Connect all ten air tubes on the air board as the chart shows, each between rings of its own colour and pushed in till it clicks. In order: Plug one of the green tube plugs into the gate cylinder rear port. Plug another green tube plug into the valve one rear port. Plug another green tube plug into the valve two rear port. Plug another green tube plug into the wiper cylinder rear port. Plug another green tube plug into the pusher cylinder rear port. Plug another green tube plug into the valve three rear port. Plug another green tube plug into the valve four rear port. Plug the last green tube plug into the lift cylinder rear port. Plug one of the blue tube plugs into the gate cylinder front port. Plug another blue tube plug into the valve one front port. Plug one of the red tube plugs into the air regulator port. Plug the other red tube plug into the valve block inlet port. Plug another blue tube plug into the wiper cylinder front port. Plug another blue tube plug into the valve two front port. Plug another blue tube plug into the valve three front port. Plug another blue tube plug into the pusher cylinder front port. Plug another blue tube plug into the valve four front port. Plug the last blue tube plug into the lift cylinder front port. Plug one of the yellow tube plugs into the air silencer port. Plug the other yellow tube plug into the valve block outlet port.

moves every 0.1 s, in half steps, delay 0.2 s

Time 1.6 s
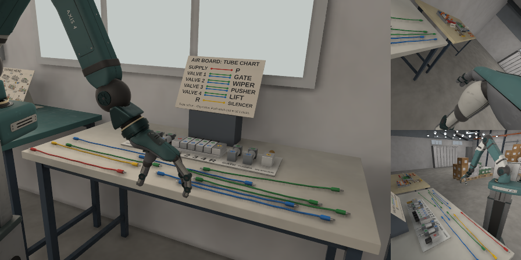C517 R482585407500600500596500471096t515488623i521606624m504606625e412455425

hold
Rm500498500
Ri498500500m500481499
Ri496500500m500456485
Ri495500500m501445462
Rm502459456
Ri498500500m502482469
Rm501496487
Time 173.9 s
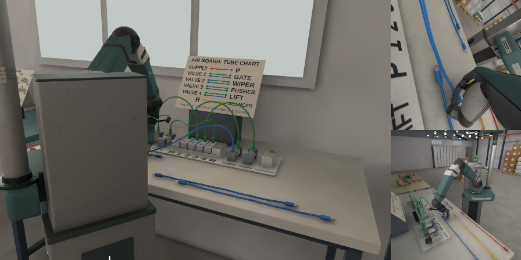C517 R448623555477596513506514401001t518535605i519557608m506544563e437502516

R516468500531484500500
R516472500533482499500
R515474502534480497500
R517476503536478494500
R520474502537476492500
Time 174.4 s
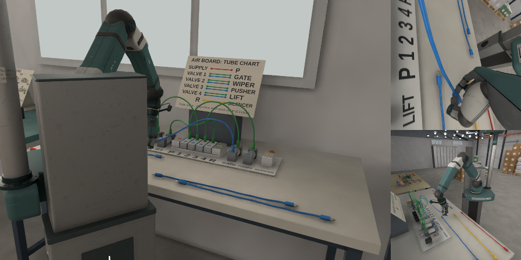C517 R453612556473589538523544413001t518535605i519557608m506544563e436489502

R521474501538474488500
R522474502540474484500
R526474504541472478500
R528474503542470474500
R530476504542470469500
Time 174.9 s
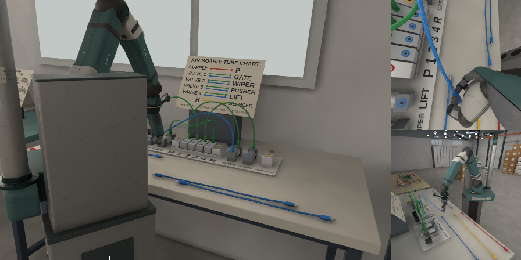C517 R458606558471576559546565439001t518535605i519557608m506544563e433480488

R533480503541472464500
R535484504538472460500
R537486504536474456500
R541492506533476452500
R543498507533480450500
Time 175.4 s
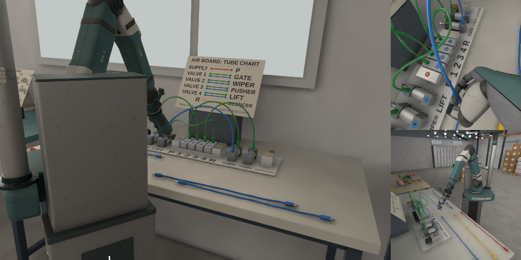C517 R467599560475558577581556485001t518535605i519557608m506544563e434478482

R543502510530482446500
R546506516527486447500
R553514532524490449500
R558522547519494457500
R553530560509496477500
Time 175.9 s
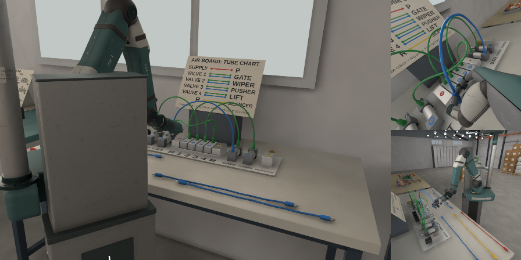C517 R478598564485548587598516508001t518535605i519557608m507544563e446489497

R545530562504500493500
R534522548
R524516531t502517491i503482489m500501499
R512508514
hold
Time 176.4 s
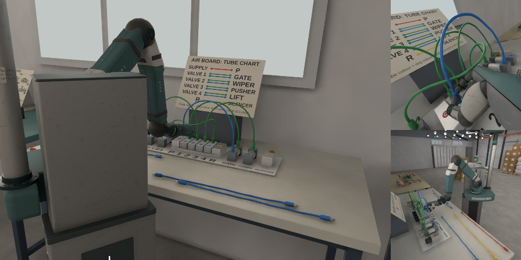C517 R490605579490544589599500511001t518535605i519557608m506545563e454500507

hold
R502510497
R503518495
R502520497
R501518498
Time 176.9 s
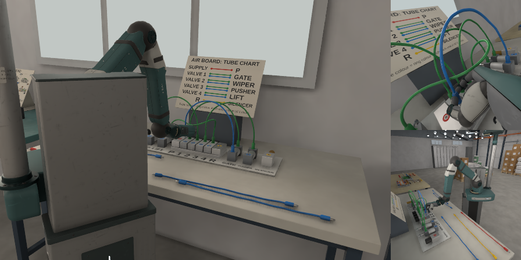C517 R491607578491544589599500510001t518535605i519557608m506545562e455502508

R500516500497500501500
R500512500
R500508500497500501500
hold
R500502500
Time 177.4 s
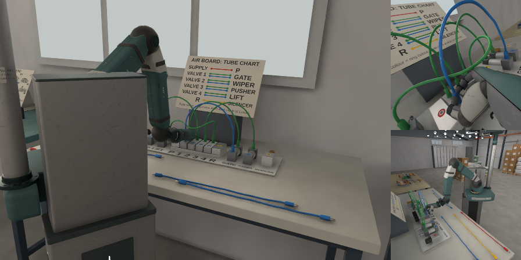C517 R491610578490545589599501510001t518535605i519557608m506545562e456504510

hold
R500502500
R500508500
R500514500
R500516500
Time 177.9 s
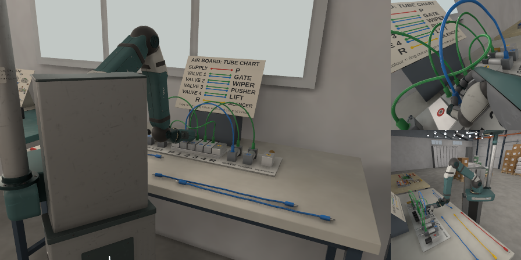C517 R491611578490545589599501510001t518535605i519557608m506545562e456504510

R498520499498500499500
R498524499
R497524501497500501500
R497520501
hold
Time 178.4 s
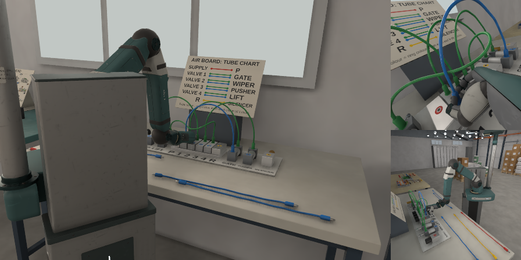C517 R492613578491545589599500511001t520535605i519557608m506545562e457506511

R498512499
R498504499
R497498501
R497492501
hold
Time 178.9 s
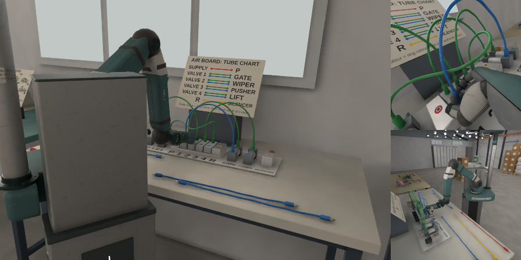C517 R492613578490546588599500511001t520535605i519557608m506545562e457506510

hold
R500496500
hold
hold
R500496500
R500494500
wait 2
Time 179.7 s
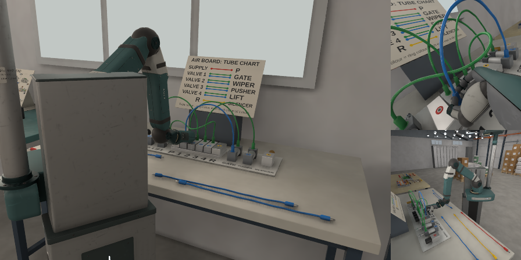C517 R491612578490546588599501511001t518535605i518557609m506545562e456505510

hold
hold
Rt502510495i502489494
R500498500t500501500i500499500
Rt500498500i500502500
R499500497t500496500i500504499
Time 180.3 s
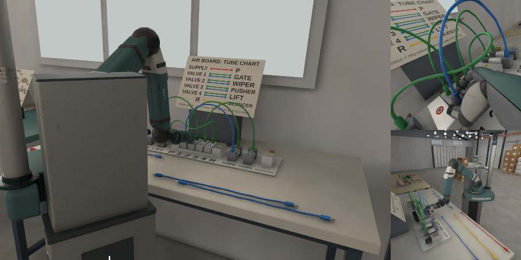C517 R491612579490546588599501511002t517534606i518558610m506545562e456505510

R501500487t500494500i499507499m500499502
R501500475498502499500t500494500i499506498m500498507
R500492465499504502500t501498501i500503499m500498507
R498484461496504502500t501501501m500499507
R491480457491504507500i500499500m500500505
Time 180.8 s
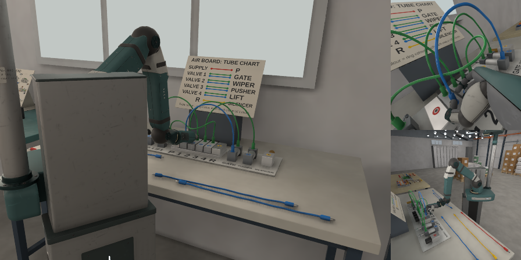C517 R492611574492546588600501509011t517528606i517565608m506543568e457503508

R483476455487502511500m500501504
R473472449480502514500
R467472443475502518500
R466476447475502518500m500500501
R472486457480500514500
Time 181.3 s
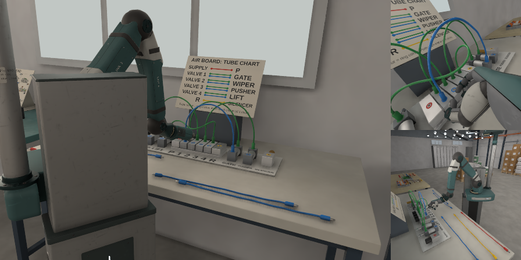C517 R486605560489558581599512505009t518529607i518565608m506544573e449489495

R484518476488500509500
R495546492
R499538502
hold
R499500497
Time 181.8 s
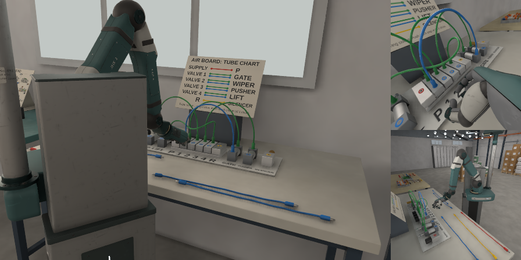C517 R482610554485564575598520503009t518530607i518565608m507544574e448488494

hold
hold
hold
B497500503
B488500512
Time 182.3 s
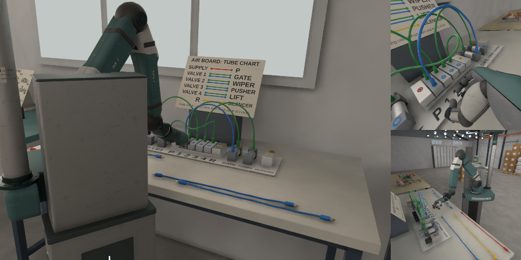C517 R482610554485564575598520503009t518530607i518565608m507544574e448488494

B475499525
R499498497 B462499540
B451498550
B444497557
B440496562
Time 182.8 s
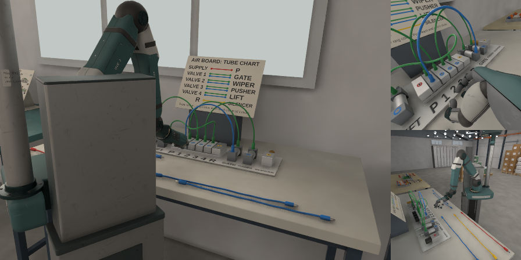C517 R479610545476564573597520515009t518530607i518565608m507544574e452488483

B438496562
B439496559
B445496554
B453497546
B463498534
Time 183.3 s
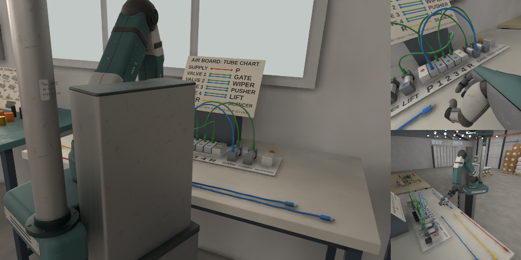C517 R475610529461564567592520534009t518530607i518565608m507544574e462488462

B474498522
R499500502 B488499510
R499500502 B501499502
B513499504
R499502502 B523499510
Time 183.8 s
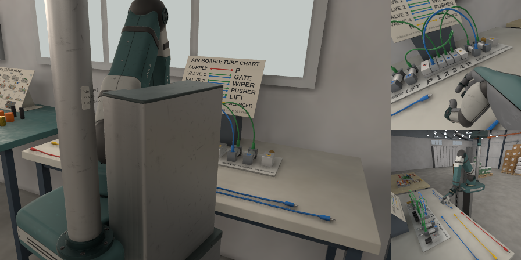C517 R474610524457564563589520541009t518530607i518565608m507544574e466488455

B532499516
B541500521
B549500526
R497500501 B555501527
B560501529
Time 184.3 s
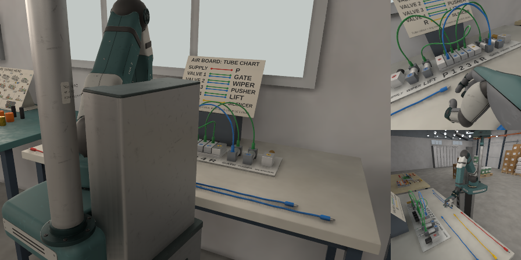C517 R449610536453564561586520546009t518530607i518565608m507544574e448488466

B564502530
B567502532
B568502531
B568502530
B566502530
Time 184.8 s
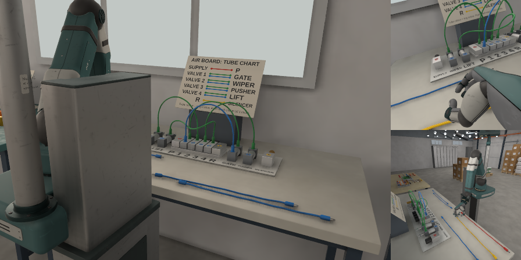C517 R408610551447564556581520555009t518530607i518565608m507544574e411488482

B562502528
B557502525
B551502522
B543501518
B534501513
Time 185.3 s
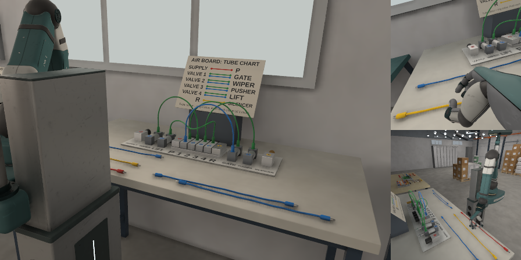C517 R362610563441564550575520563009t518530607i518565608m507544574e376488494

R503498499 B525501510
B516501506
hold
hold
R503500499
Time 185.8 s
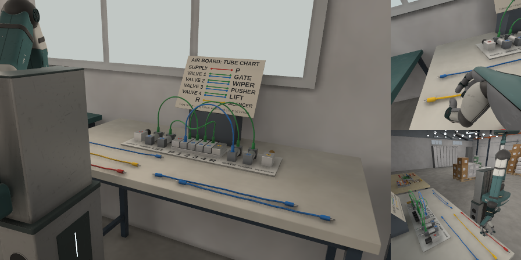C517 R350610565440564548573519565009t518530607i518565608m507544574e362488497

hold
hold
hold
R498500499500498500500 B500500500
R480504495501490494500
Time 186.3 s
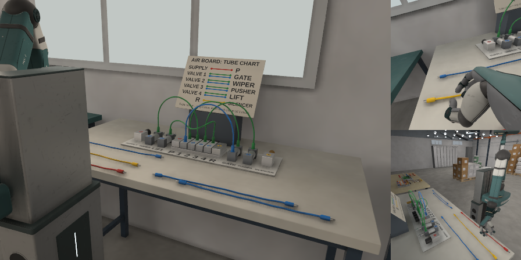C517 R350610565440564548573520565009t518530607i518565608m507544574e363488497

R457508490503480488500
R438514486505472484500
R426522483506466483500
R424530482506466483500
R429536483506468483500
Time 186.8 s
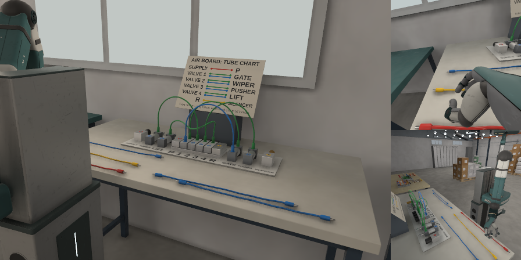C517 R336614562439571537558508581009t518530607i518565608m507544574e357490500

R442532484506474487500
R458524489503482490500
R476512493502490497500
hold
hold
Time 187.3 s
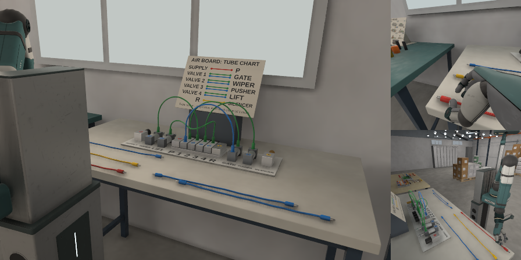C517 R325621558441575529544500590009t518530607i518565608m507544574e350496505

R498500499500500500500
R497502501
R490508508500498500500
R482516517
R480522521500498500500
R484524519500498500500
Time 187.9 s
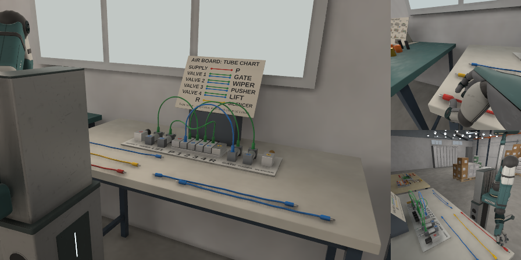C517 R323622560440575528543500590009t518530607i518565608m507544574e348498507

R491524511
R495522504
R497516501
R500506500
R501502498500500500500
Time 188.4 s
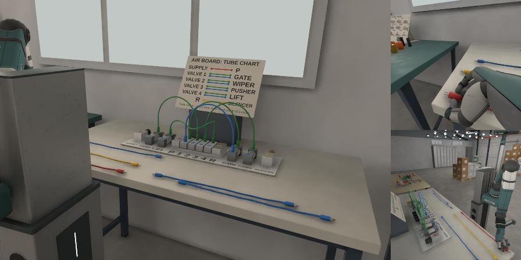C517 R321628563440575527541500591009t518530607i518565608m507543573e346503511

Rm499500502
Rt500501500i500499500
Rt500505500i501495500m500500501
hold
Ri501495500
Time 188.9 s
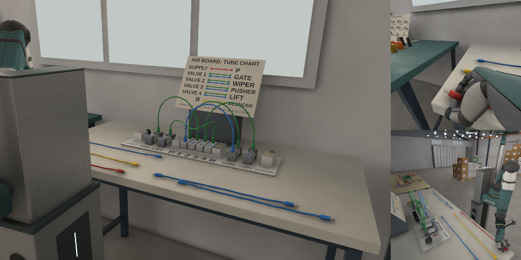C517 R321628563440575528541500591007t518531607i518563608m506543574e346503511

hold
Rt500501498i500496498
Rt501509494i502489494m500500498
Rt502516490i503483490m500500497
Rt502517491i503483490m500500497
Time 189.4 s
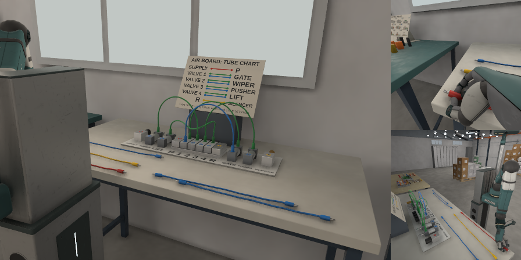C517 R321628563440575527541500591001t518534606i519558607m506543573e346503511

Rt501515493i502486492m500500497
Rt501511495i501489495m500500497
Rt501507497i501492497m500500497
Rt501508496m500500497
Rt501511495i502490495m500500497
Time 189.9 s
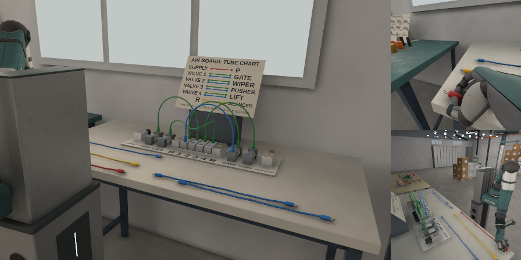C517 R321628562440575527541500591001t518535606i518557607m507544569e346503511

R499498502i502489494m500500497
R499486502m500500497
R502472501501500498500m500501498
R512462503504498493500t501509496i498491495m500501498
R525460506506494487500m500501499
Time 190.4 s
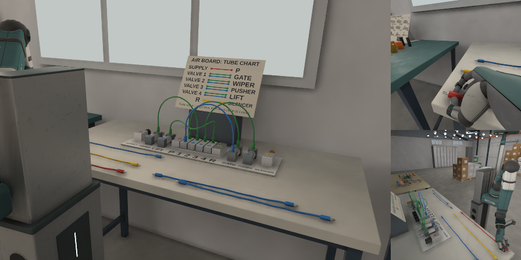C517 R321625563440575528541500591001t517535606i522557608m507544564e347501509

R537462508508492479500
R548464510511490474500
R554466511512488468500
R557466513512488465500
R561468515512488465500t501511494i502489493
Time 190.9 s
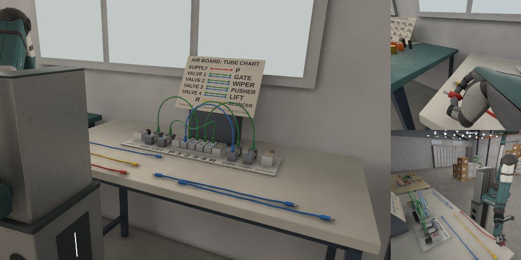C517 R332615565455584530532484593001t517534606i518557608m507545563e354492502

R565468516511488462500t501513493i503487492
R570466516511486458500t501515492i503485491
R577466516510486452500t502516491i504484490
R583466517509486450500t503518490i504483489
R590466521509486447500
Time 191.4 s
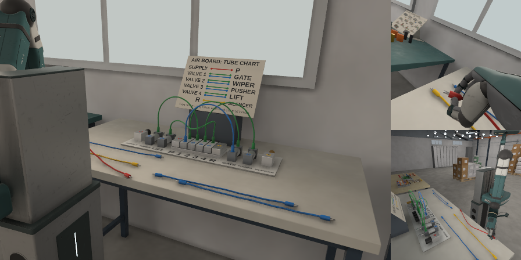C517 R349608569481592535514467593001t516535606i519557608m507545563e362486494

R597468521506486443500
R603470522506486440500t502518490
R609474524504488439500
R616480525501490440500
R620486526497492440500
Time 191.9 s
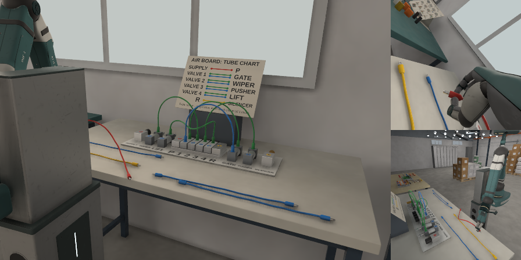C517 R379598576528586542479463590001t516535606i518557608m507545563e369483489

R623492525496492441500
R623498528495494443500
R622504534494494445500
R617510542490494450500
R606516552492496458500
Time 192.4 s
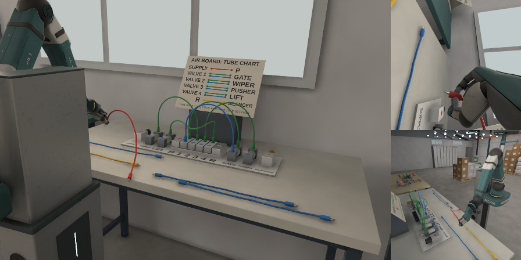C517 R409595583563565542459482589001t516535606i518557608m507545563e379487495

R584524567495498474500
R561532577497500486500
R542534577499500495500
R529530571
R516522554
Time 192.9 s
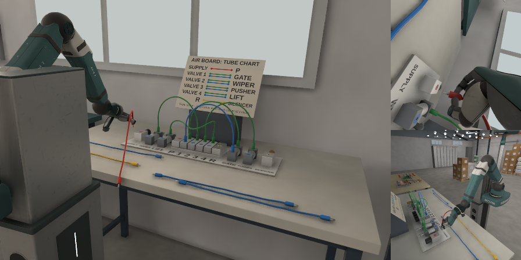C517 R433601600577548541454500589001t516535606i518557608m507545563e389501508

R509514536
R500506519
Rt501514492i503486491
R497502501t500509495i502490494m500501499
Rt500508496i502491495
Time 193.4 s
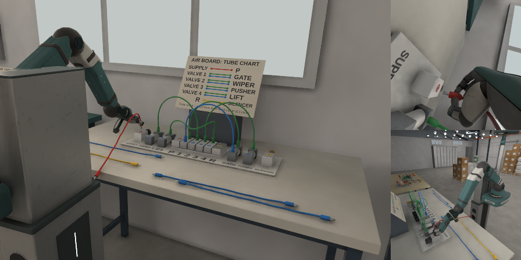C517 R437605610577548541454500589001t516535606i519557608m507545563e390508512

hold
Rm500499500
hold
hold
hold
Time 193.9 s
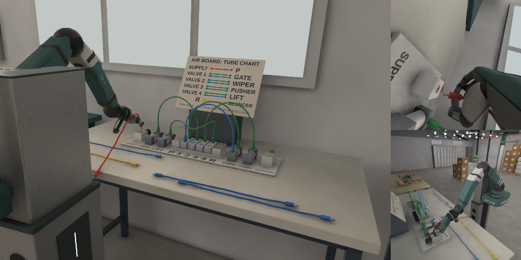C517 R436605610577548541454499589001t515534606i519557608m507545562e390508512

hold
R497506501
R496512502
R496518502t504509496i501492496m500500501
R496520502
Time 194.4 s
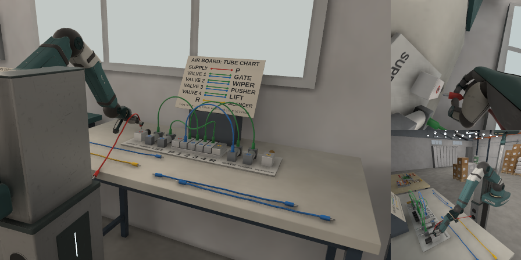C517 R436606610577548541453499589001t514534606i519557608m507545562e391509513

R500516500502504508500
R504510500506510517500
R505506499505510519500t502510495i501491495
R504506498504508516500t503512494i502489494
Rt503514493i502487493
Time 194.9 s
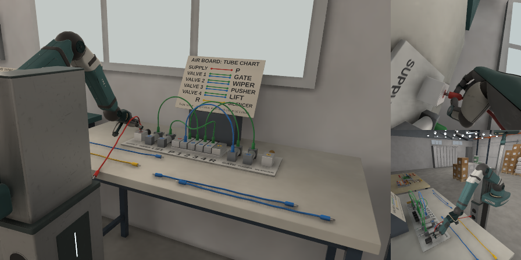C517 R436610610574555539458492591002t516534606i519557608m506545563e391511514

R500504500501502503500t503516492i502486491
Rt503517491i500484490
Rt504519489i500483488
hold
R500502500
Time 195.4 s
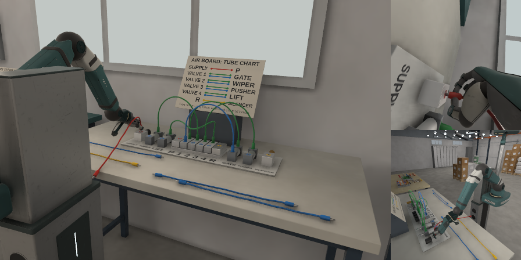C517 R437610610573557538461489591001t516535606i520557608m506545563e392511514

Ri503483489
hold
R500504500499502502500
R503508499497502505500
R503512499496504507500
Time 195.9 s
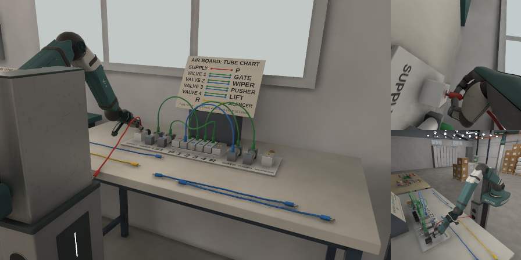C517 R437611610573558538461489591001t515535606i519557608m506545563e392511514

R503516499
R501520498
R500524500
R500526500
R501520498
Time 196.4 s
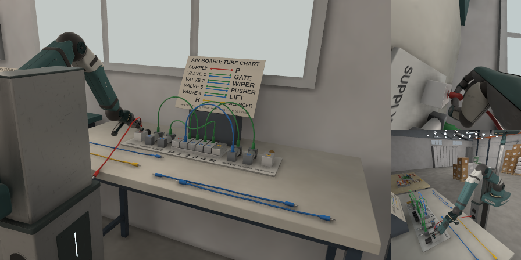C517 R437612610571560536462489592001t515535606i519557608m506545563e392512515

R501516498
R501508498
R501500498
R501494498
R501492498500500500500
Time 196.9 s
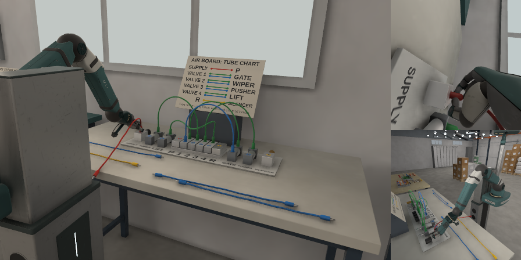C517 R437613610571560536462489592001t515535606i519557607m506545563e392512515

hold
hold
R498496499t503515492i503486492
R498500499t501506497i501494497
Rt500499500i500501500
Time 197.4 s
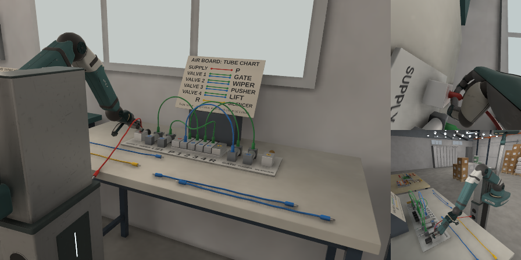C517 R437612610571560536462490592001t517535606i519557608m506545563e392511514

R498500499t500497500i500503500
R488498493500498500500t500495500i500504500
R475496487t500494501i499506500m500499505
R468488479500496500500t501497500m500498507
R465480472t501500500m500498507
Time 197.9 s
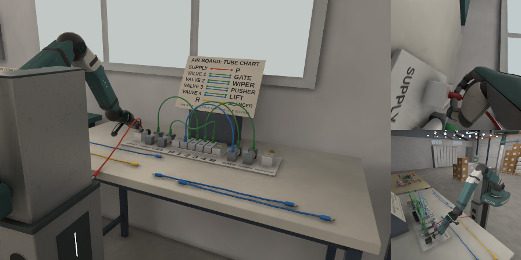C517 R435612609571560536462490592007t516530606i518561608m506545563e391510514

R467476457500498500500i500500499m500500506
R469472444498498499500m500501504
R469470432494498499500m500501503
R472472427485496498500
R484484441465490493500
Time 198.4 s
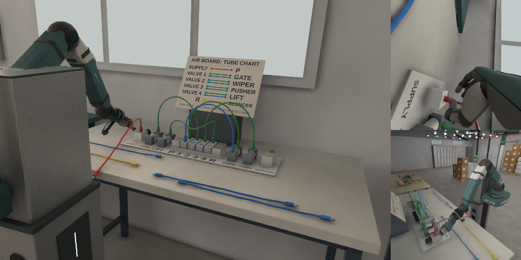C517 R425605596570560538459491591009t517529607i518564607m507544573e386499506

R496496460445482490500
R502498469436476490500
R499492467435472491500
R498490461438470495500
R495494457437468500500
